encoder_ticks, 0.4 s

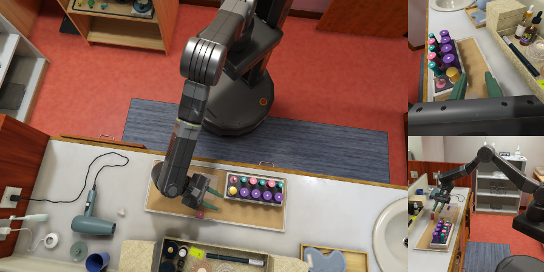R joints -28 68 48 59 72 71, 570 441 115, -34 75 -57, 91 41 0, 35. Torso joints 404. Camera 621 437 1073, -18 -21 -96, -74 67 0
1724,2827,2594,2716,2871,2853,35,404

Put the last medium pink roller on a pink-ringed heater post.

1756,2904,2482,2721,2854,2899,35,404
